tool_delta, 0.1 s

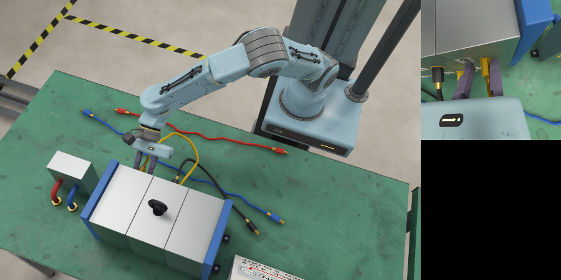R -146 933 467, -27 56 -79, -94 1 33, 30. Base. Camera 1069, 5 85 52, 100 -6 0

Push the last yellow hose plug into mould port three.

R504502486500500500500 B500500500
